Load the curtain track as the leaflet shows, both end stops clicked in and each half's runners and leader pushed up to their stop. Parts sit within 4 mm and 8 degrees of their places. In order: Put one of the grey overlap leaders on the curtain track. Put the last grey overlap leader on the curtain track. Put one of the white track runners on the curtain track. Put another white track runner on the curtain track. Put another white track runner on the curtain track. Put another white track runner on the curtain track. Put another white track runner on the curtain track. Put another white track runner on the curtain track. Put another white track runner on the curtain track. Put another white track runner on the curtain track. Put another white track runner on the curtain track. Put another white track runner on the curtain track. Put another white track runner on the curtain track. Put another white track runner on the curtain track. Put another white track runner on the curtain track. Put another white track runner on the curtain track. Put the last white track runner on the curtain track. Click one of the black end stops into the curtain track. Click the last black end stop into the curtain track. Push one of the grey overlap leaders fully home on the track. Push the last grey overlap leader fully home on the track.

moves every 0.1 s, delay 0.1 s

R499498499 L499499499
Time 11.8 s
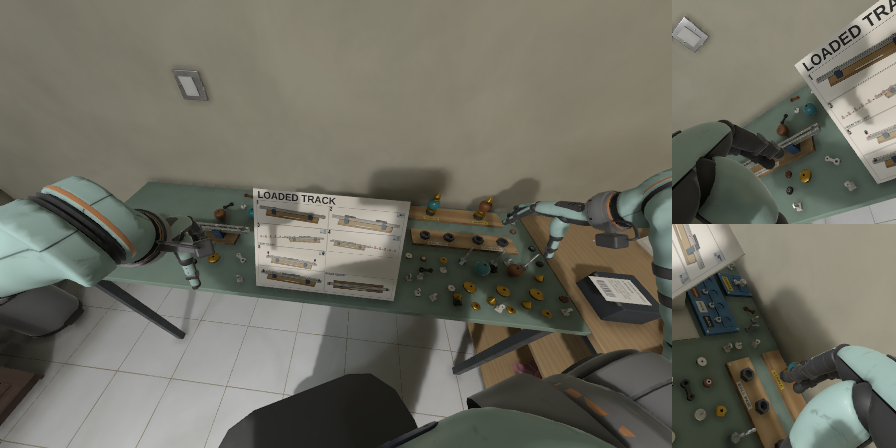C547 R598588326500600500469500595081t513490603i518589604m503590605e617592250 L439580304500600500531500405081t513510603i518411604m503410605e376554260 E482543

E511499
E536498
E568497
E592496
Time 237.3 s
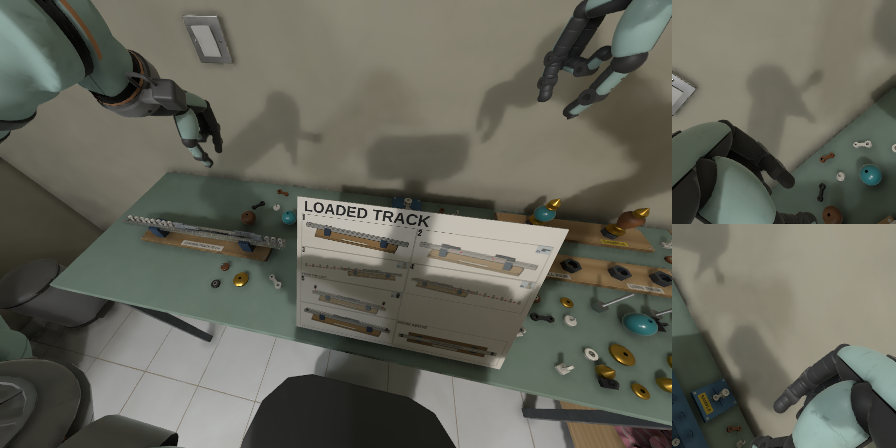C551 R553526312500600500485500599013t513521604i512558605m505536562e612502240 L444550328500600500493500400014t513479604i513442605m506463562e378537284 E511541

hold
hold
hold
hold
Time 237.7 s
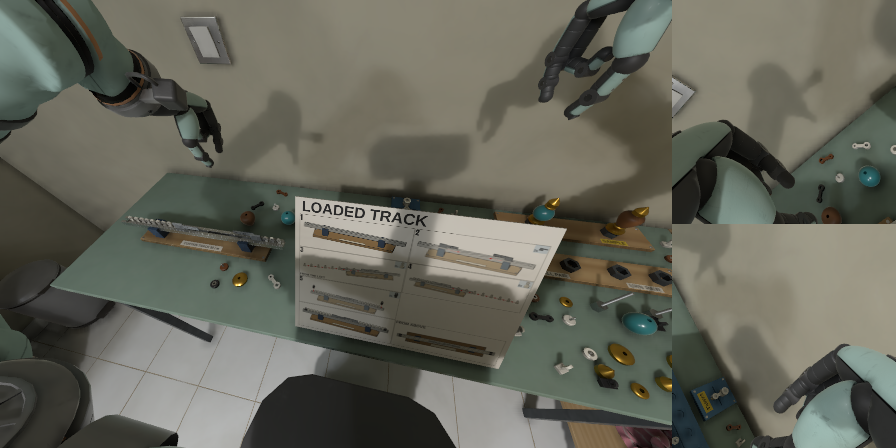C551 R553526312500600500485500599013t513521604i512558605m505536562e611502241 L444550328500600500493500400014t513479604i513442605m506463562e377537284 E511541

R499501499 L499501499e500499499
R501508500e503514509 L501507500e497492493
R502517501499500500500e505527514 L501516501499500500500e496493490
R502523502e505534515 L501523501e497504493
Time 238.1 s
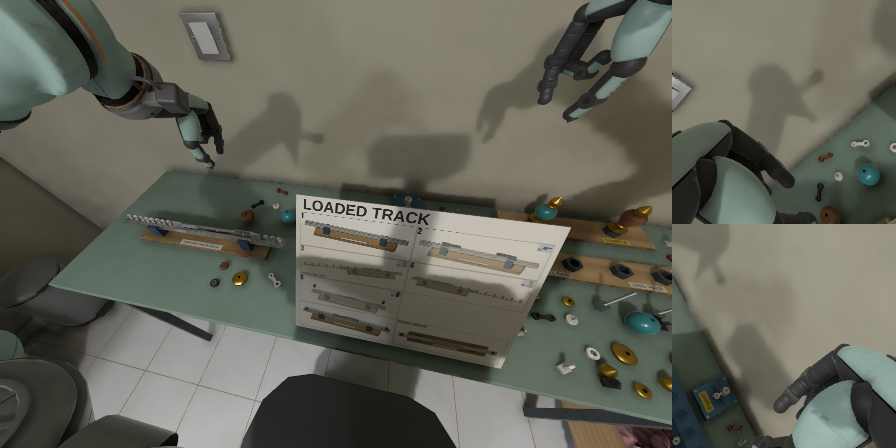C552 R553528311500600500485500599013t513521604i512558605m505536562e612504242 L444551327500600499493499400014t513479604i513442605m506463562e376531280 E511541

R500526502e506537515 L501526501e498514496
R499524500e506534513 L500523500e498517498
R500518497e505530511 L499518497e499517500
R500513495e503526509 L499513495e499516500
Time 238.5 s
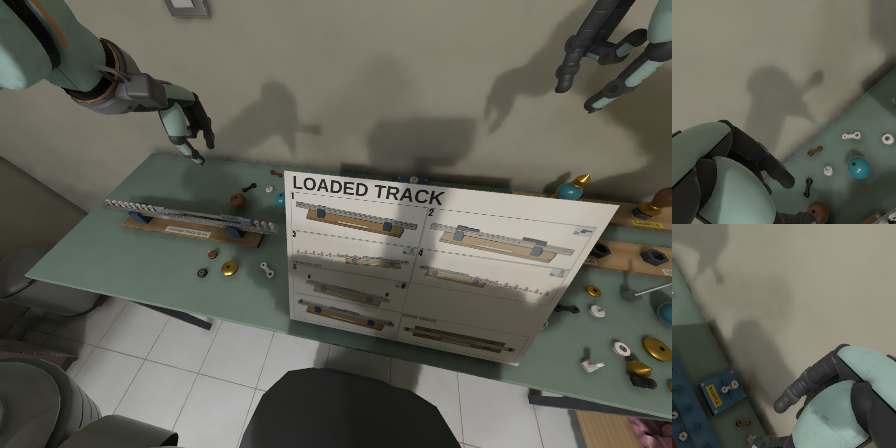C556 R551526304500600499485501599013t513521604i512558605m505536562e613506240 L442549320500600499493499400014t513479604i513442605m506463562e373524270 E511541

R499507494501500500500e501524510 L499507495501500500500e501517503
R499500495e500514508 L500500496501500500500
hold
hold
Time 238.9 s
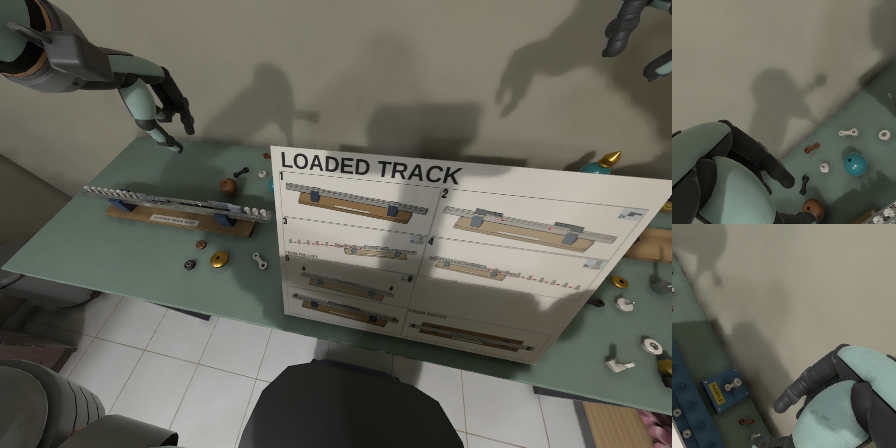C558 R550520299500600500485500599013t513521604i512558605m505536562e612505239 L441543315500600500493500400014t513479604i513442605m506463562e372521266 E511541

hold
hold
R503505505500497500500
R506512510501493500500
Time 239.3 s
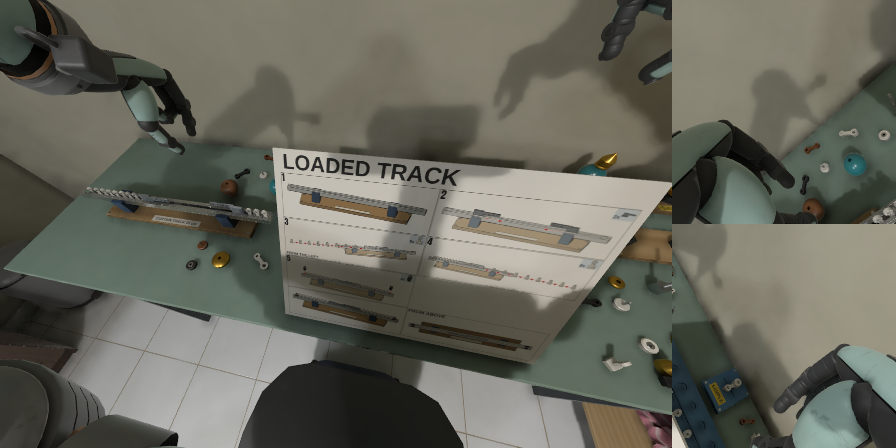C557 R551521300500600500483500599013t513521604i512558605m505536562e613505240 L442544315500600500493500400014t513479604i513442605m506463562e373521267 E511541

R511522516502488500500 L500499500
R515532523503482500500
R519541530504477499500
R521546534505473498500
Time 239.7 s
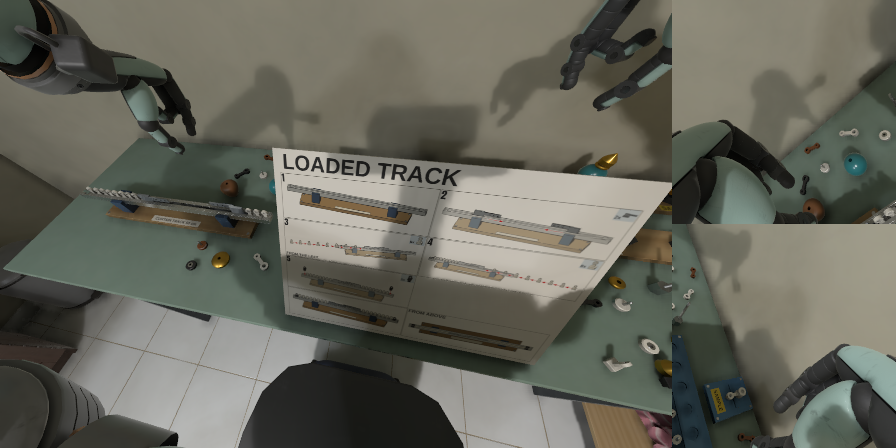C557 R557535310500600504458496591013t513521604i512558605m505536562e618516240 L441544316500600500493500400014t513479604i513442605m506463562e372521266 E511541

R522549535505472498500
R522549536505472497500
R521548536505473496500
R521549535505473496500
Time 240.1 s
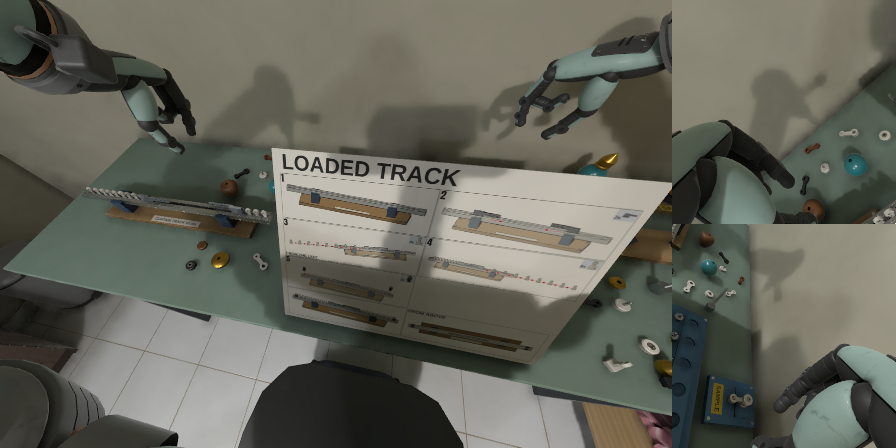C557 R565554325501600510428494569013t513521604i512558605m505536562e620528244 L441544315500600500493500400014t513479604i513442605m506463562e372521266 E511541

R521552535505472496500
R521556535505472495500
R518559532505475495500e477534533
R515557527504479495500
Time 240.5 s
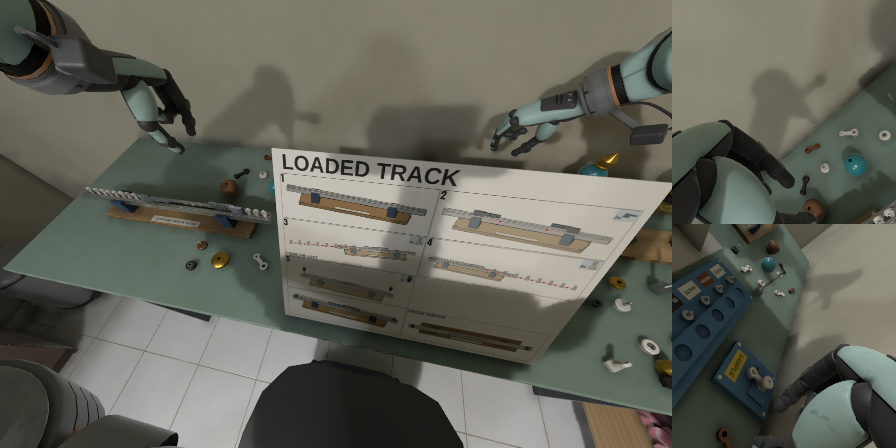C557 R574578341500599517406494534013t513521604i512558605m505536562e615544256 L441544315500600500493500400014t513479604i513442605m506463562e372521266 E511541

R510543518503485496500
R505526510502491497500
R502510503
R500501500501499498500
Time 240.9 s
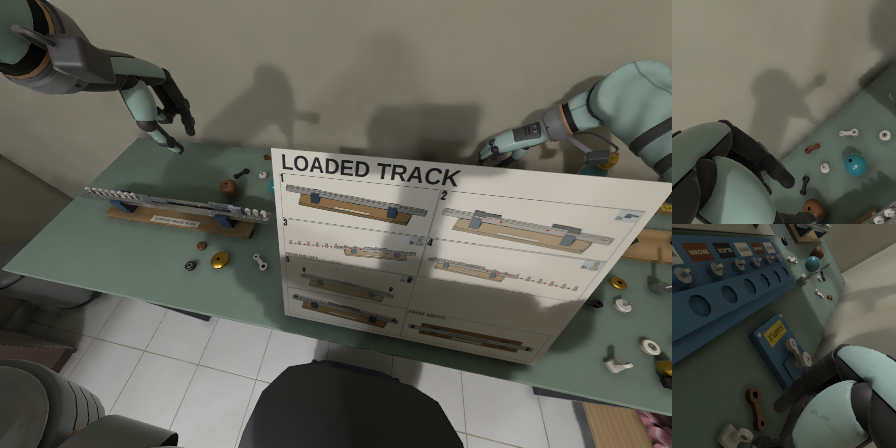C557 R579595348501598520401497515013t513521604i512558605m505536562e606554265 L441544315500600500493500400014t513479604i513442605m506463562e372521266 E511541

hold
hold
R500498499500500500500
hold
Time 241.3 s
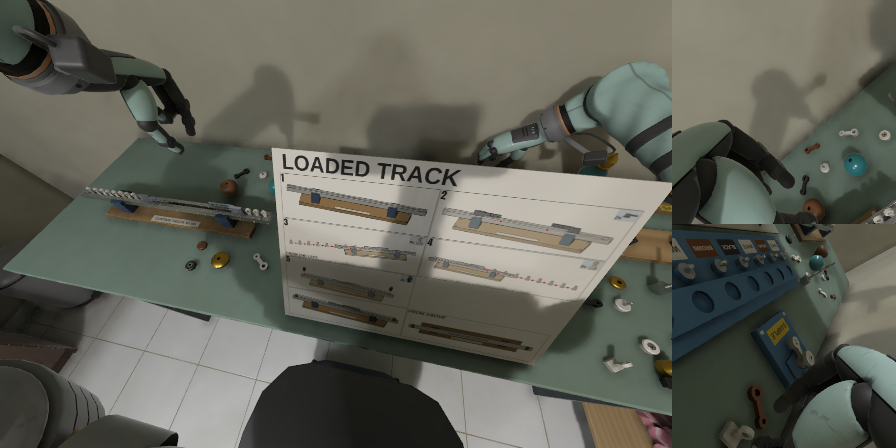C557 R579596348502598521401499515013t513521604i512558605m505536562e605555266 L441544315500600500493500400014t513479604i513442605m506463562e372521266 E511541

R500502499t500504500i500495500
R500509501
R500513502t500504500i501495500
R500514503500501500500t500504500i501494500
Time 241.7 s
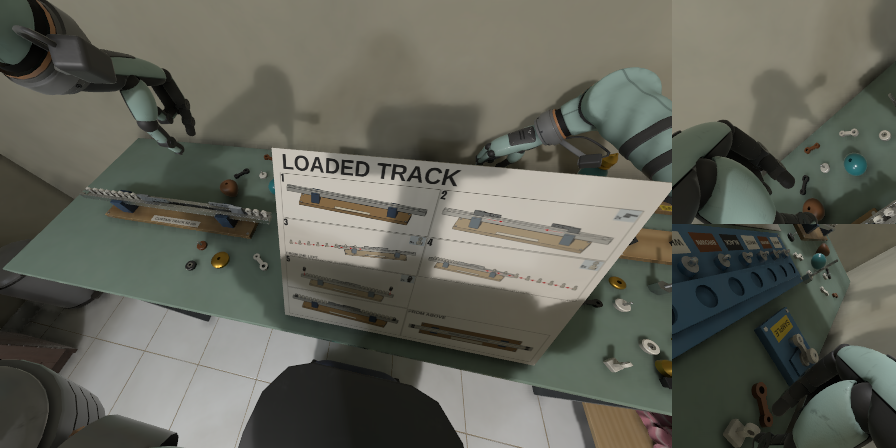C557 R579599349502598520401499515008t513525604i513553605m505536562e604556267 L441544315500600500493500400014t513479604i513442605m506463562e372521266 E511541

R500512502t500504500
R500507500t500504500i500495500
R500503499t500504500i501494500
R500500499t500504500
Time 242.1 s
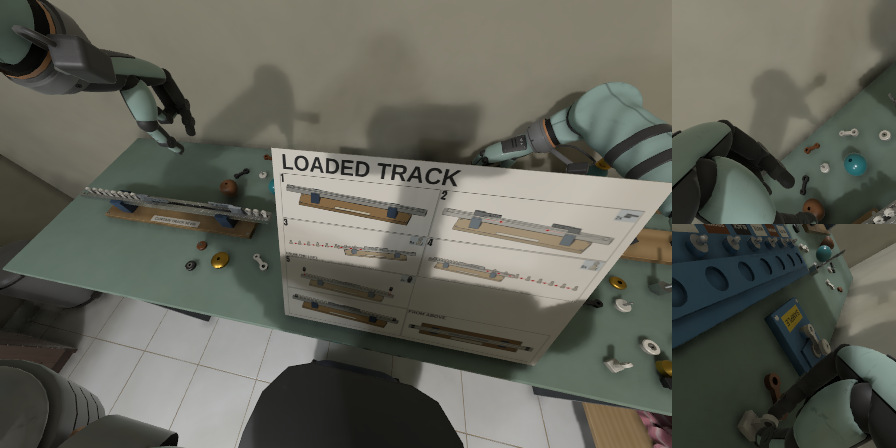C557 R579603350502598520401499515001t513529604i513548606m505536562e603558268 L441544315500600500493500400014t513479604i513442605m506463562e372521266 E511541

Rt500504500i501495499
Rt500504500
Rt500502499
Rt501506498i501494498m500500499
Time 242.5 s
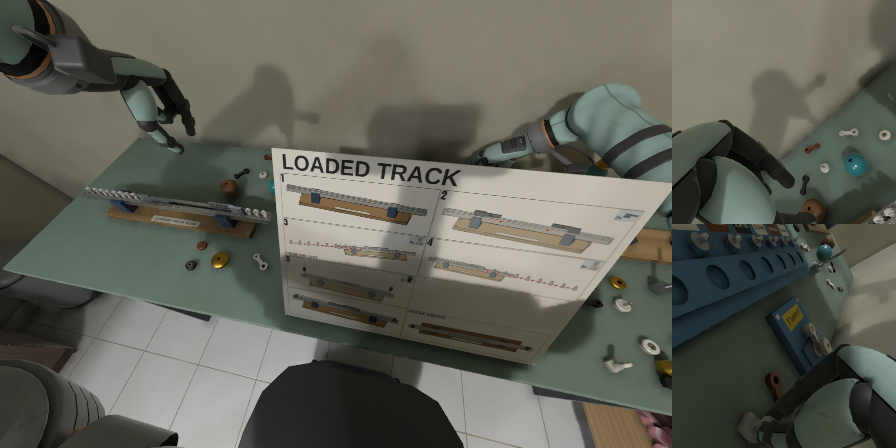C557 R579604350502598520401499515000t513531605i514544605m505536562e603559268 L441544315500600500493500400014t513479604i513442605m506463562e372521266 E511541

Rt501508497i501491497m500500497
R500495499
R500490499m500500497
R500479499500500501500m500500497
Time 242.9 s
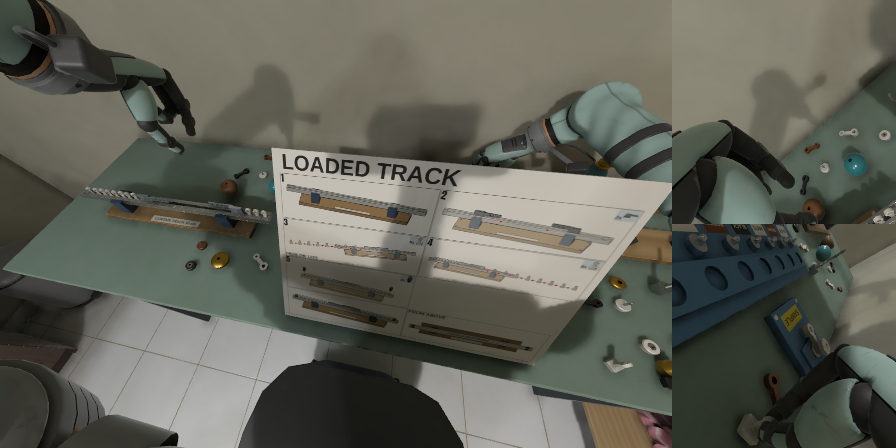C557 R579602350502598520401499515000t513532604i514543605m505536559e603558268 L441544315500600500493500400014t513479604i513442605m506463562e372521266 E511541

R500465498500502501500
R501457495499504501500m500500497
R502454490497507502500
R506460479496509502500e518478483
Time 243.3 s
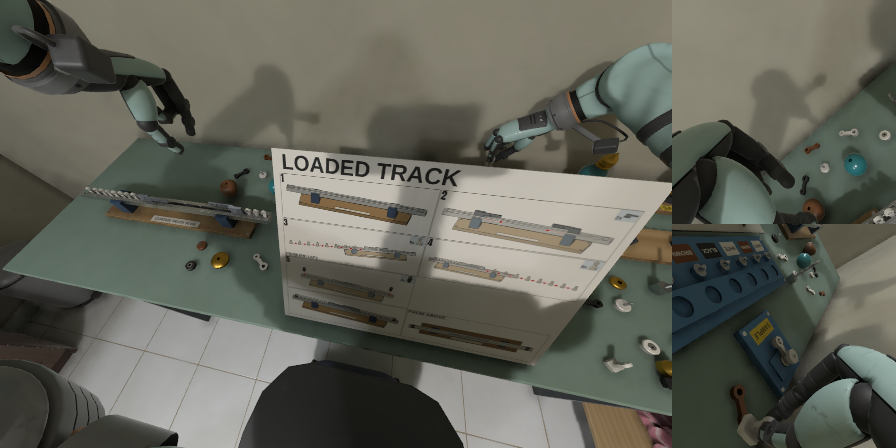C557 R579588349501598519402497520000t513532604i514543605m505537556e605552267 L441544315500600500493500400014t513479604i513442605m506463562e372521266 E511541

R510470466496511502500m500500498
R514480454496512503500
R517488446496512503500
R518492442495512502500m500501498
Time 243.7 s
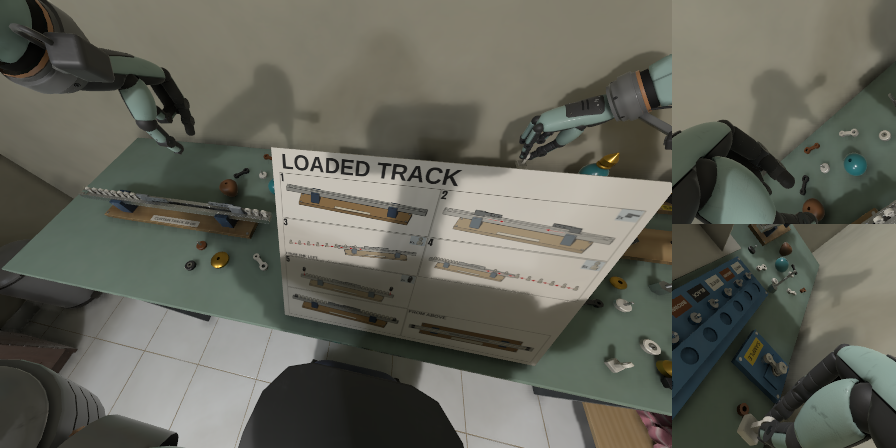C557 R585576330501599513408496539000t513532604i514543605m505537554e620542247 L441544315500600500493500400014t513479604i513442605m506463562e372521266 E511541

R518493441494512502500
R518493441495512502500
R518493440495512502500
R517493444495511502500
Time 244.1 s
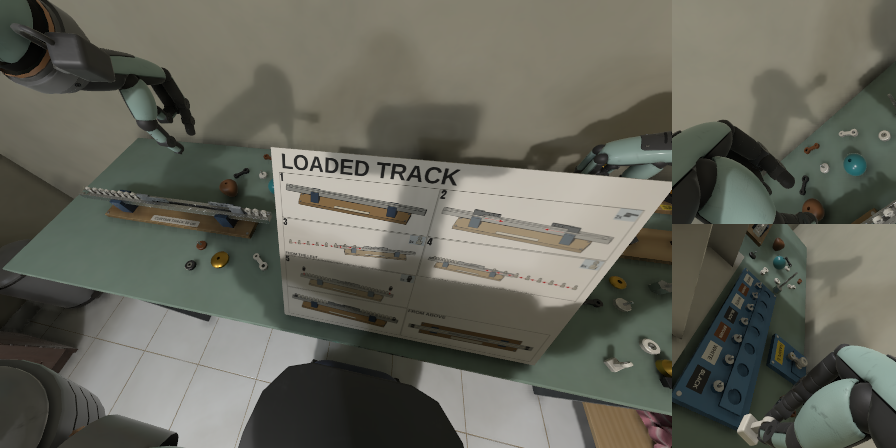C557 R592573308501600507416497554000t513532604i514543605m505538553e626535226 L441544315500600500493500400014t513479604i513442605m506463562e372521266 E511541

R515493450495510501500
R511495461496508501500
R507496474497505501500
R505498486
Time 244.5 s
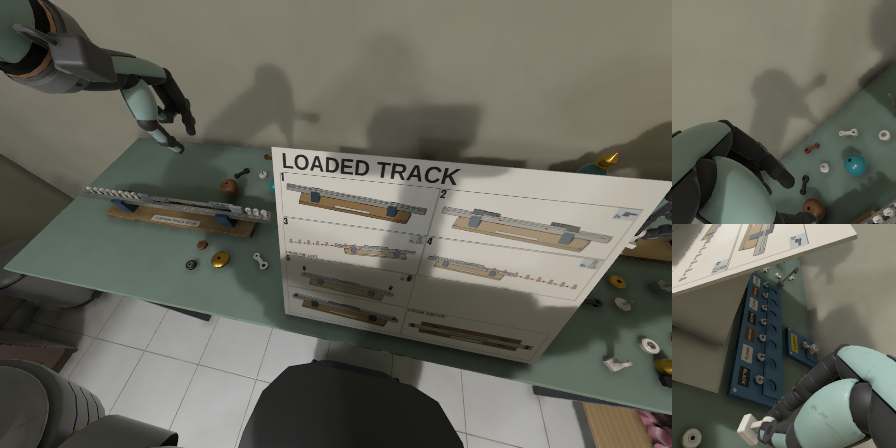C557 R598571289500600502424499565000t513532604i514543605m505538553e622518204 L441544316500600500493500400014t513479604i513442605m506463562e372521267 E511541

R503499494499501500500
hold
hold
R499498499
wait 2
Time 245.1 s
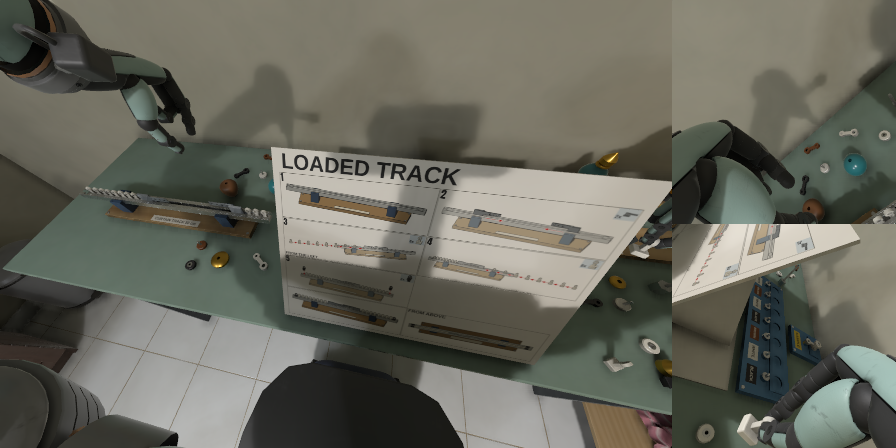C557 R598571286500600500425500566000t513532604i514543605m505538553e621515201 L441544315500600500493500400014t513479604i513442605m506463562e372521267 E511541

hold
R500498499
R500494498e502500501 L499494498e500496500
R499487498501500500500e503495500 L499487497501500500500e500489499
R499481497e504488500 L499481496e500483498
R499476497e504485501 L499476497e501478498
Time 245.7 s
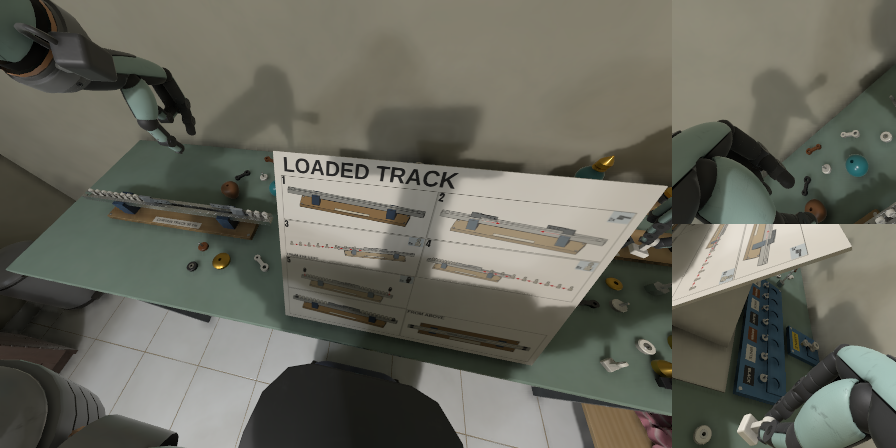C556 R599571288500600501425499566000t513532604i514543605m505538553e622516202 L442544317500600501493501400014t513479604i513442605m506463562e372521267 E511541

R500473498e504485501 L500473498e502477500
R500474499e504487501 L500473499e502479501
R500476500e504488501 L500477500e502480500
R500479500501500499500e504489501 L500479500e501479498
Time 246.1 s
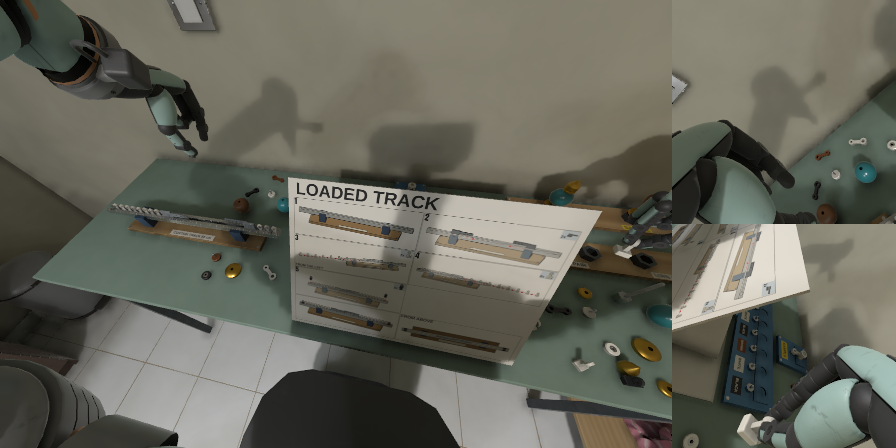C553 R600572294500600501425499566000t513532604i514543605m505538553e624521208 L443545323500600501493501400014t513479604i513442605m506463562e374524274 E511541

R499479499e503489501 L500479499e501480498
R499480498e503490502 L499480499e501482498
R499481499e503491502 L499482499e500482498
R500481500500500500500e503490503 L500481500e501481498
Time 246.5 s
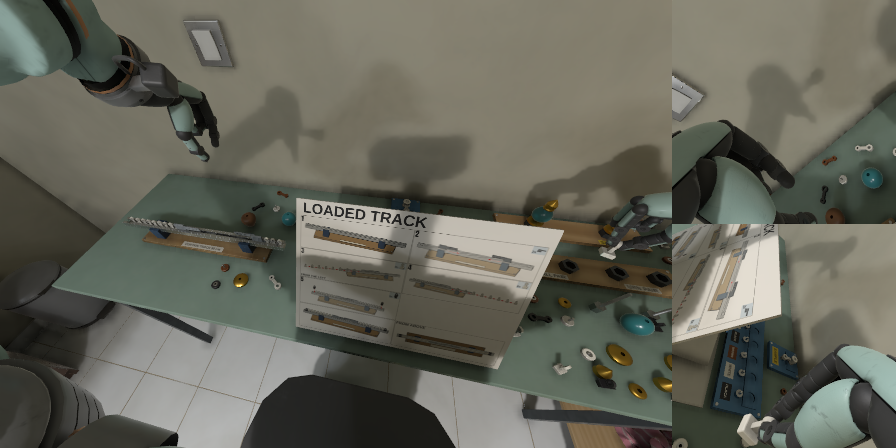C551 R601575300500600502425499566000t513532604i514543605m505538553e626527213 L444547330500600500493500400014t513479604i513442605m506463562e376525279 E511541

R500481499e502490503 L500481500e501481499
R500481499e502491502 L499481500e501481498
R499481499500500500500e502491502 L499480499e501481498
R499480499e502491503 L500480499e501481499
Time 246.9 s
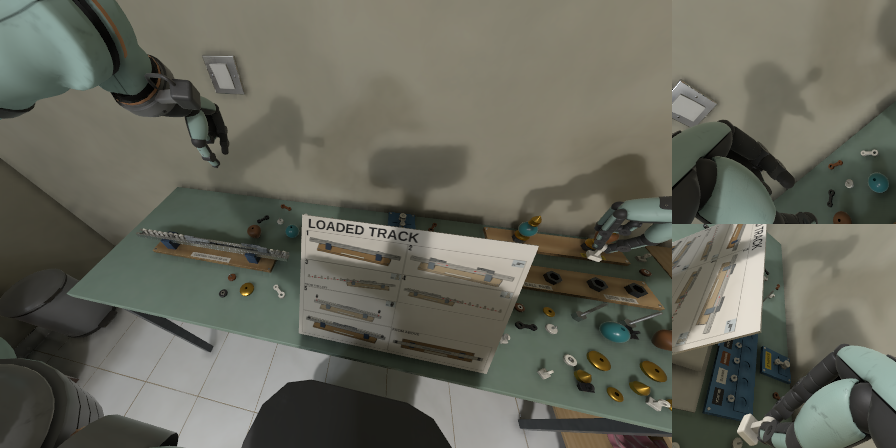C548 R603577305500600501425499566000t513532604i514543605m505538553e628532218 L445550335500600500493500400014t513479604i513442605m506463562e377526283 E511541

R500479500e501490503 L500480500e502479499
R499482500e501492504 L500482500e501480498
R499487500499500500500e501495504 L499487500e500483498
Re501499503 L499494500500500500500e500489499
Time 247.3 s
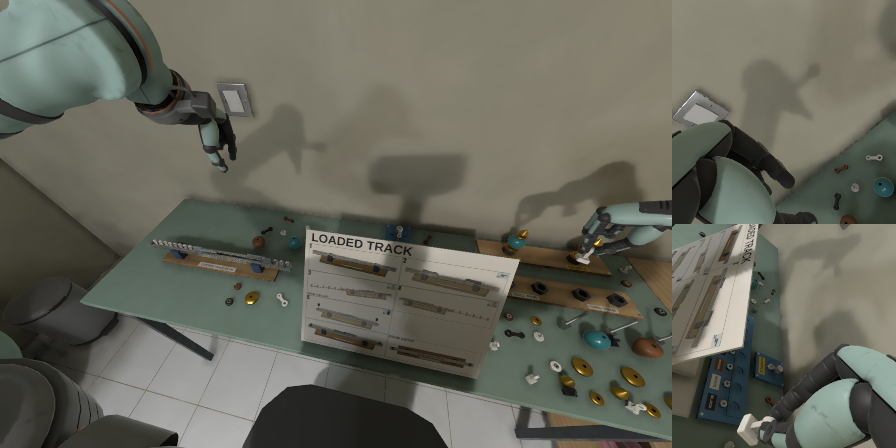C546 R603579310500600501425499566000t513532604i514543605m505538553e629538224 L447552340500600500492500400014t513479604i513442605m506463562e379527286 E511541

Le501495500
hold
hold
R500497499
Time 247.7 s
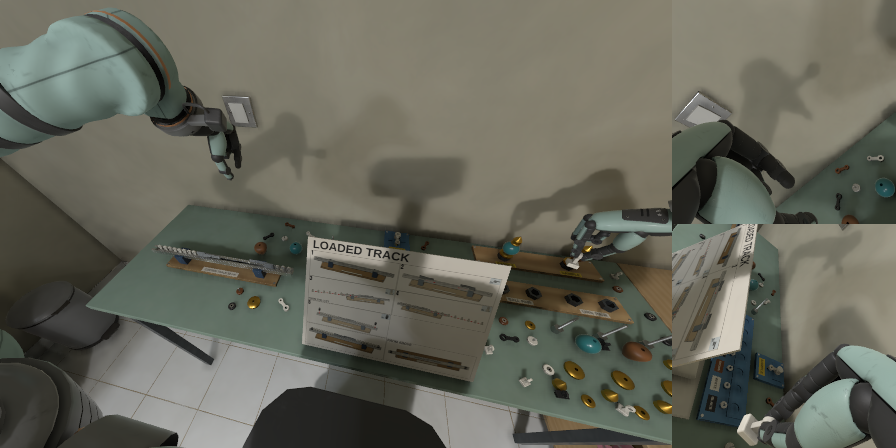C546 R604582311500600500425500566000t513532604i514543605m505538553e630542225 L447555341500600500492500400014t513479604i513442605m506463562e379529287 E511541

hold
B500505500
B500516500
L497499500 B500531500
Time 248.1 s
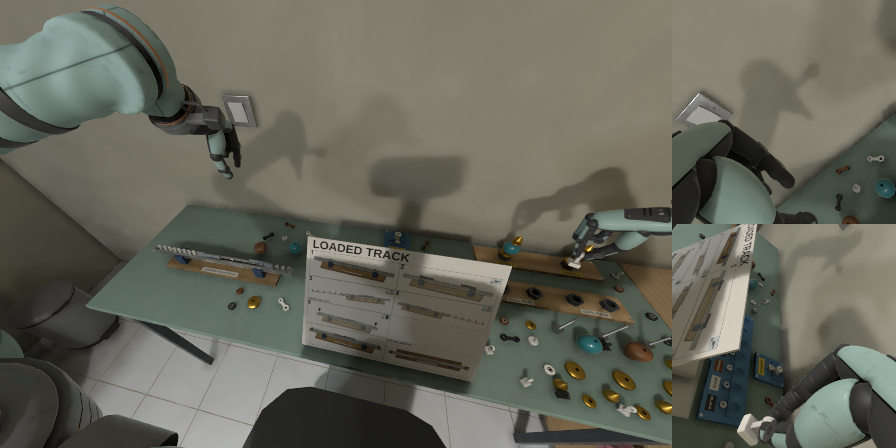C546 R603582311499600500425499566000t513532604i514543605m505538553e627541226 L447554341499600500492500400014t513479604i513442605m506463562e376529288 E511541

B501544501
B501553501
B501556501
B501554501
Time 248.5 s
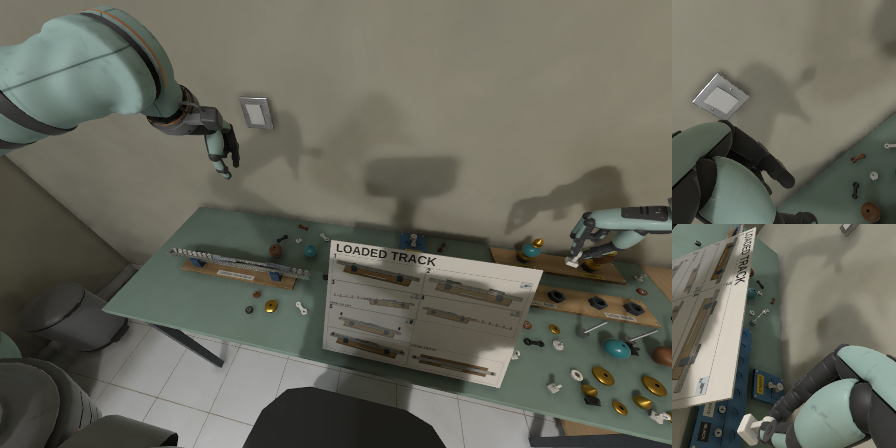C546 R603582311500600500425500566000t513532604i514543605m505538553e626541226 L446555341500600500493500400014t513479604i513442605m506463562e375529287 E511541

B501545501
B500533501
B500518501
hold
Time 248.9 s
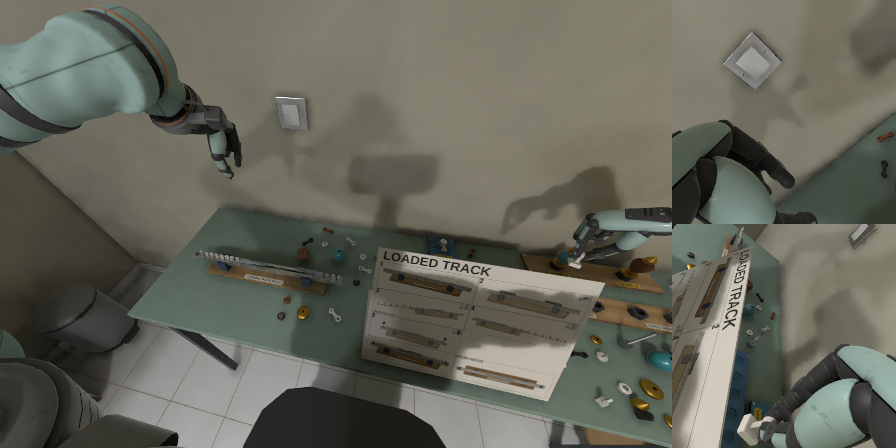C546 R605581311500600500425500567000t513532604i514543605m505538553e632541224 L448555341501600500492500400014t513479604i513442605m506463562e382529287 E511541

hold
hold
hold
hold
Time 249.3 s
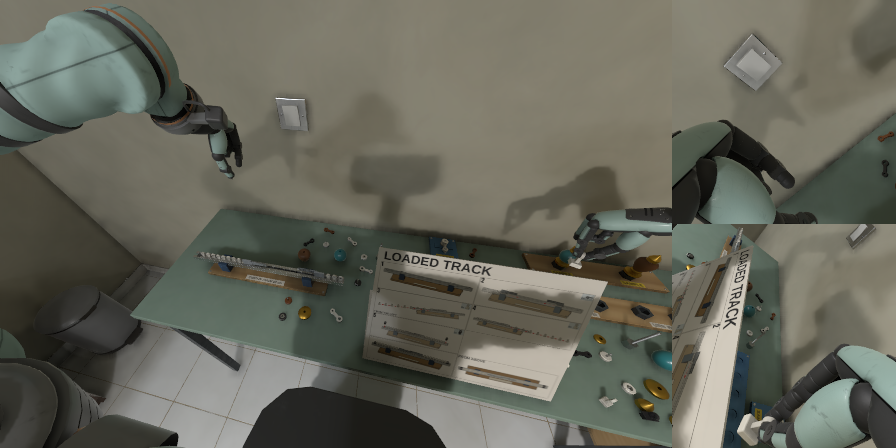C546 R604582311500600500425499567000t513532604i514543605m505538553e628541225 L447554341500600500492500400014t513479604i513442605m506463562e378529288 E511541

hold
hold
hold
hold
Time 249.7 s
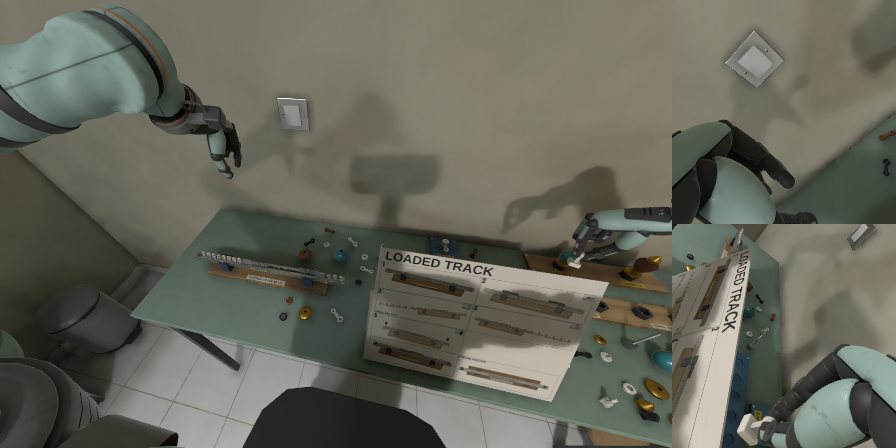C546 R604581311500600500425500566000t513532604i514543605m505538553e630541225 L447555341500600500492500400014t513479604i513442605m506463562e379529287 E511541

hold
E492500
E469500
E436499
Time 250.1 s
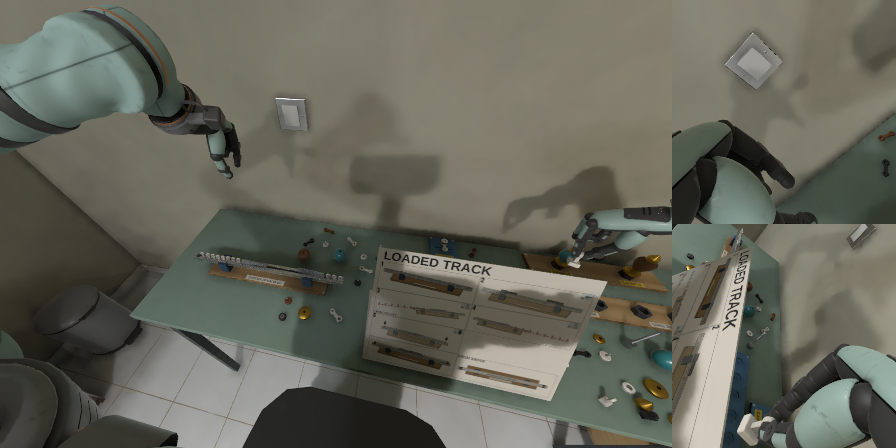C546 R602582313500600500424500565000t513532604i514543605m505538553e629541227 L445554340500600500494500400014t513479604i513442605m506463562e378529285 E510541

E404499
E385499
E383499
E400499
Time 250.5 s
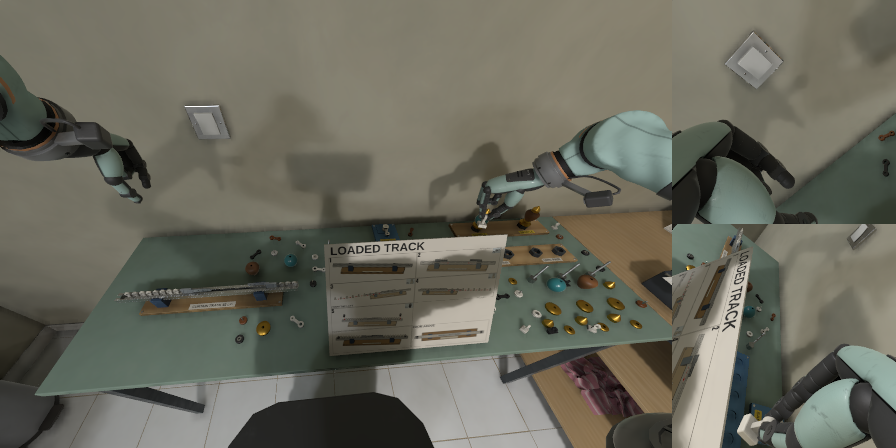C546 R561582348500600500405500530000t513532604i514543605m505538553e619542280 L405555311500600500534500406014t513479604i513442605m506463562e365529234 E487541

E433499
hold
hold
hold
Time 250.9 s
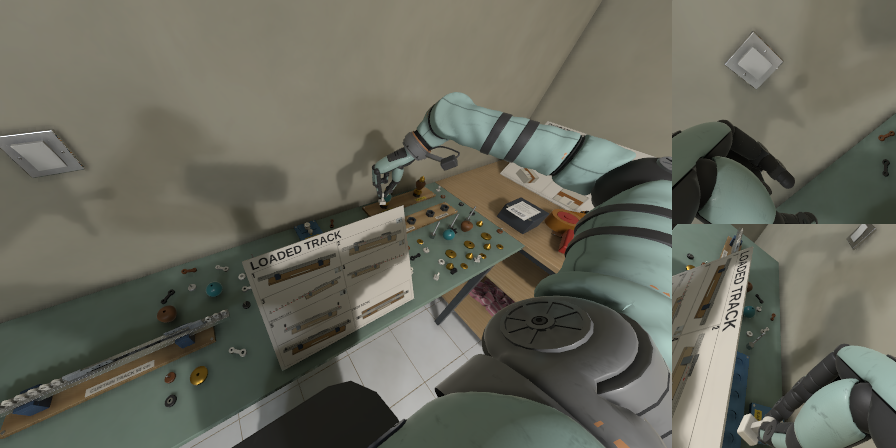C545 R524582361500600500400500502000t513532604i514543605m505538553e600542313 L385555282500600500559500419014t513479604i513442605m506463562e369530197 E471541

hold
hold
hold
R494499495500502500500
R485499491500505500500
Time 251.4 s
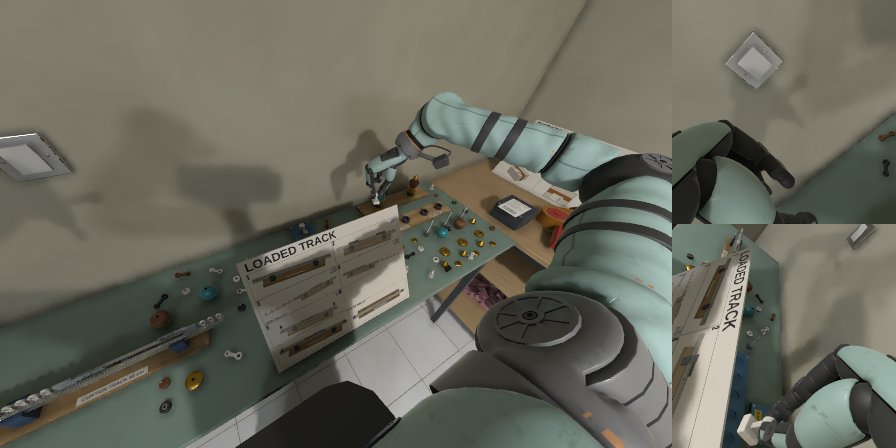C545 R522582361500600500400500502000t513532604i514543605m505538553e599542314 L385555281500600500560500420014t513479604i513442605m506463562e369530196 E470541

R472499485501510500500
R461499478501515500500
R450499473501518500500t501508497i501494498
R443499469501520501500
